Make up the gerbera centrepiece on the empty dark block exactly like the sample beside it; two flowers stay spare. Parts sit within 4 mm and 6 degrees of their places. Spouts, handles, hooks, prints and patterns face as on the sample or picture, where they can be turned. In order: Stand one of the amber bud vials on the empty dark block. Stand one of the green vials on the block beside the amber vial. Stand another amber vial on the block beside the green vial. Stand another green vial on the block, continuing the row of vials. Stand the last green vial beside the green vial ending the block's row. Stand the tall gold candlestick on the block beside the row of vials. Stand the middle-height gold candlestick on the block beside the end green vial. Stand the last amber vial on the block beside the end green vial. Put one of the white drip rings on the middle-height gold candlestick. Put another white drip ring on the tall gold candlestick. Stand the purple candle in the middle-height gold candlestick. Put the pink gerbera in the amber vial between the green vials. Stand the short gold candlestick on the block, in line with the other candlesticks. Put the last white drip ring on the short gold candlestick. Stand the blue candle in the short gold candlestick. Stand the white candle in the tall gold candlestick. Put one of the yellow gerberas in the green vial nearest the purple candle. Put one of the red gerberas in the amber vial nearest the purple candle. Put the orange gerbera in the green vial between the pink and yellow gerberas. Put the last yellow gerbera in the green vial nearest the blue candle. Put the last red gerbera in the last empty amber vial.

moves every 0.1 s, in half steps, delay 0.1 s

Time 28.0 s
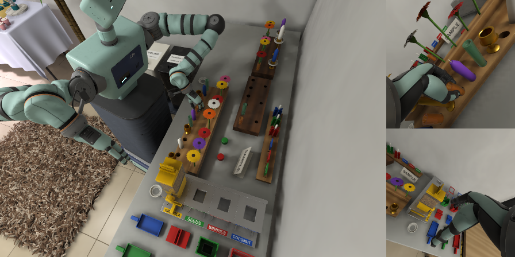C557 R436628318501600506584502446081t513490603i518589604m503590605e344597340 L492712419500600500414500551012t513473604i517448605m503449605e518633479

L498468502
L498454502
L498440502
L498420502
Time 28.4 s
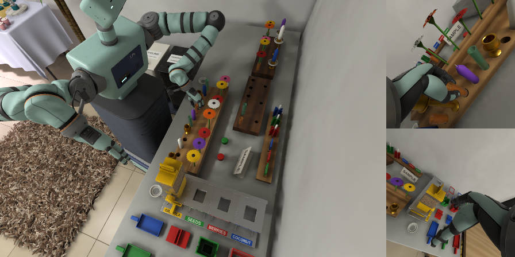C557 R436628318501600506584502446081t513490603i518589604m503590605e344597340 L492702419500600500414500551012t513473604i517448605m503449605e517626481

L500402502
L502394502
L508396499
L523400492500504500500
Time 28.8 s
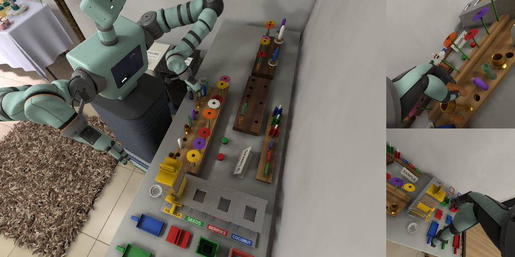C557 R436628318501600506584502446081t513490603i518589604m503590605e344597340 L492683419500600500414500551012t513473604i517448605m503449605e514610487

L542408483500506500500
L563422478500508500500
L577438473500510500500
L587454472500512500500
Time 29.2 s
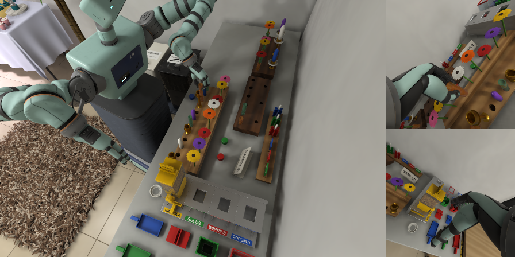C557 R436628318501600506584502446081t513490603i518589604m503590605e344597340 L505664414500600500417500556012t513473604i517448605m503449605e512605496

L593468471500514500500
L597480472498516498500
L597492474498518498500e512530496
L598502478500518498500e511528492
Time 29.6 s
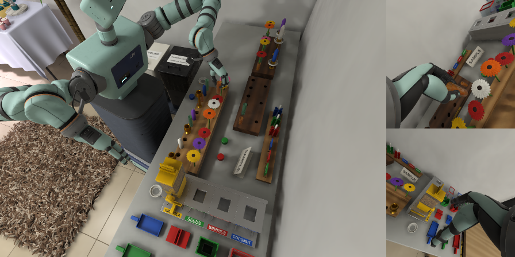C557 R436628318501600506584502446081t513490603i518589604m503590605e344597340 L526659407499600500424499566012t513473604i517448605m503449605e514610498

L599512484500520498500
L598524494500524498500
L596534505498526498500
L585546525498530498500
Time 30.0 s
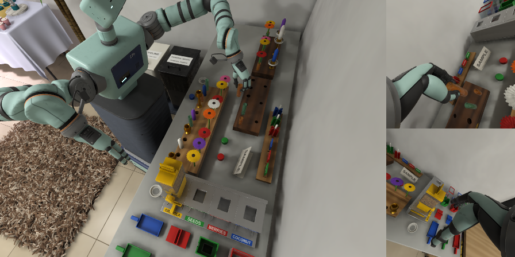C557 R436628318501600506584502446081t513490603i518589604m503590605e344597340 L545663405499600501435499576012t513473604i517448605m503449605e516619496

L570558543500532498500
L546566557500530498500
L523572567500528498500
L503576570500524498500t500489497
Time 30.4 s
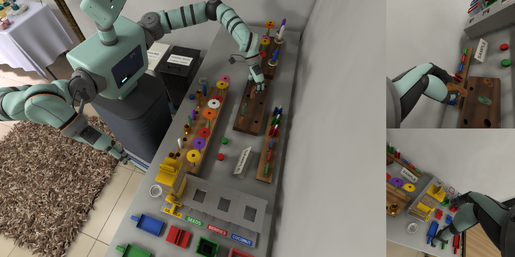C557 R436628318501600506584502446081t513490603i518589604m503590605e344597340 L559676414499600500454499589012t513473604i517448605m503449605e517630503

L492576564500518498500
L489572546500512500500
L491566530500508500500
L495552517
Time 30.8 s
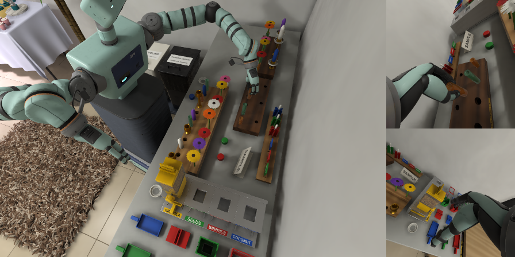C557 R436628318501600506584502446081t513490603i518589604m503590605e344597340 L558695427500600500466500594012t513473604i517448605m503449605e515638512

L497536507e501512496
L496516503
hold
hold
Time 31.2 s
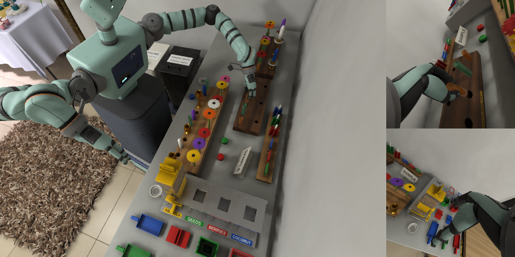C557 R436628318501600506584502446081t513490603i518589604m503590605e344597340 L558700428500600500466500594012t513473604i517448605m503449605e515639512

L496508501500502502500
L496518501501502504500
L496522503
L498520502
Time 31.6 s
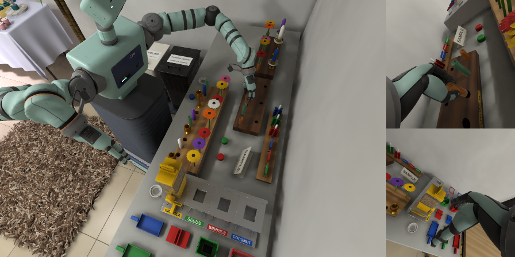C557 R436628318501600506584502446081t513490603i518589604m503590605e344597340 L557703428498600500467499594012t513473604i517448605m503449605e515642512

L498520502
L498520502
L498520500
L498516500
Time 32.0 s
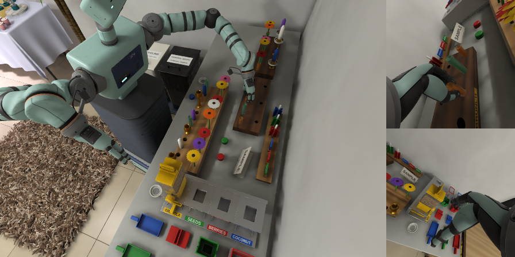C557 R436628318501600506584502446081t513490603i518589604m503590605e344597340 L557708428498600500467499594012t513473604i517448605m503449605e515644511

L498508502
hold
hold
Lt500495499i500504499m500502500
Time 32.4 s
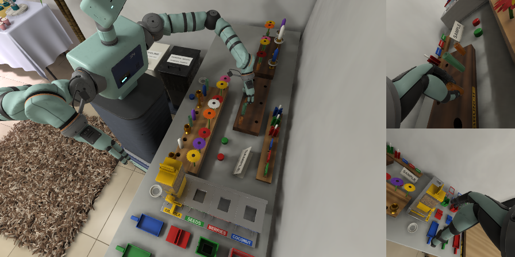C557 R436628318501600506584502446081t513490603i518589604m503590605e344597340 L557710428498600500467499594012t513473604i517448605m503449605e515645511

L498496500t500501500i500501500m500501500
Li500499500m500499500
Lt500501500i500498500m500498500
Lt500501500i500498500m500497500
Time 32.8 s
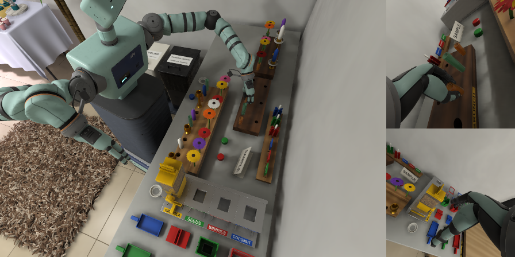C557 R436628318501600506584502446081t513490603i518589604m503590605e344597340 L557710428498600500467499594016t513475604i518446605m503448605e515645511

L498494502t500502500i500497500m500497500
L498482502t500509500i500491500m500490500
L498468500t500511500i500490500m500488500
L498450500i500492500
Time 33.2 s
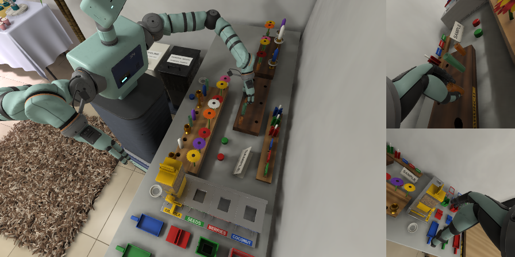C557 R436628318501600506584502446081t513490603i518589604m503590605e344597340 L557708428498600500467499594027t512480604i518440605m503441605e515643511

L494434499
L483420495500498500500i500498500
L470412489
L450416482500496500500
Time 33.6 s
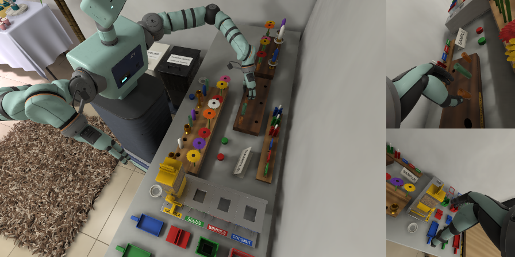C557 R436628318501600506584502446081t513490603i518589604m503590605e344597340 L555693427498600500466499594040t512487604i518434605m503434605e515635513

L433426476500496500500
L423442472500496500500
L416456467500494500500e500468488
L409470464500494502500e502468477
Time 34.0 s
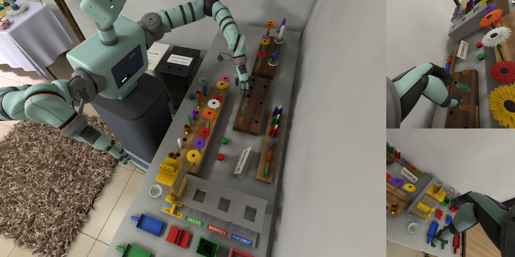C557 R436628318501600506584502446081t513490603i518589604m503590605e344597340 L540679421499600500463500593040t512487604i518434605m503434605e514627514

L407478464500494502500e504476475
L407486464500494500500e507488468
L405492465500494500500
L405498463500494500500
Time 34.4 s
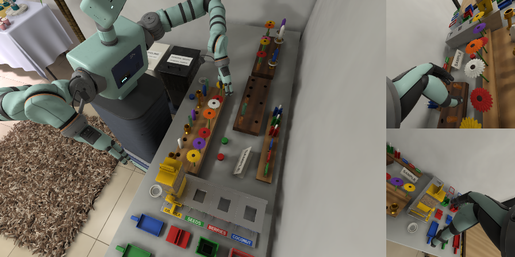C557 R436628318501600506584502446081t513490603i518589604m503590605e344597340 L517675412500600500458499591040t512487604i518434605m503434605e515623507

L405504463500494500500
L407510464498492502500
L409518466498492502500
L414532469500494500500
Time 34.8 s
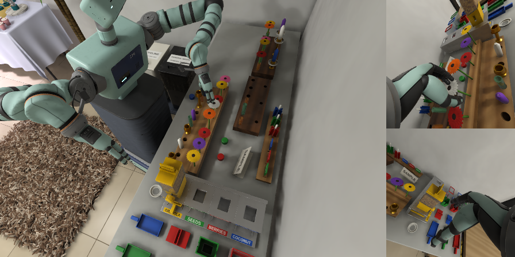C557 R436628318501600506584502446081t513490603i518589604m503590605e344597340 L497678404500600500453500588040t512487604i518434605m503434605e517622492

L423546472500496500500
L444556481500496500500
L466556489
L483546497
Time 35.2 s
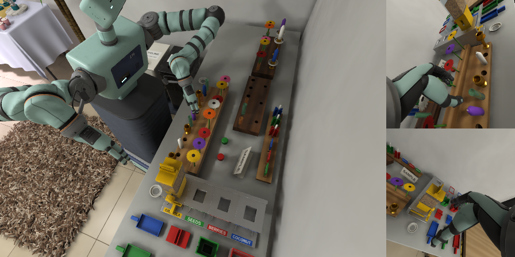C557 R436628318501600506584502446081t513490603i518589604m503590605e344597340 L485688399500600501451500587040t512487604i518434605m503434605e517629477

L494534501
L498516502
hold
hold
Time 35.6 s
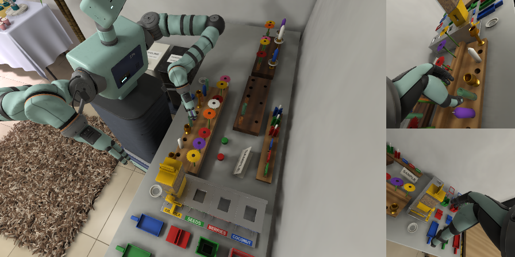C557 R436628318501600506584502446081t513490603i518589604m503590605e344597340 L484694398500600500451500587040t512487604i518434605m503434605e517633476

L499510504t500497500i500503500m500503500
L497524507498500500500t500491500i500508500m500508500
L499528504t500488500i500512500m500512500
L501528504t500489500i500512500m500512500
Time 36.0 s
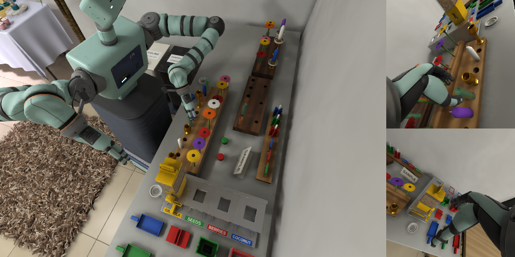C557 R436628318501600506584502446081t513490603i518589604m503590605e344597340 L483698399500600500451500587030t512482604i518439605m503439605e517637476

L499526504t500497500i500504500m500503500
L498522502t501496499i500503499m501501499
L498514502t501492498i500505499m501502499
Lt501492498i500505499
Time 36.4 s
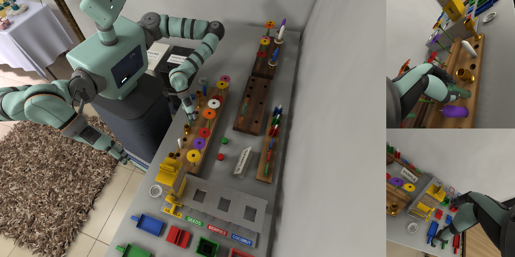C557 R436628318501600506584502446081t513490603i518589604m503590605e344597340 L484704399500600500451500587015t513475604i518447605m504446605e517641476

Lt500495499
Lt500494498m500503499
L500498502
L500496502t500492498i499505498m500504499
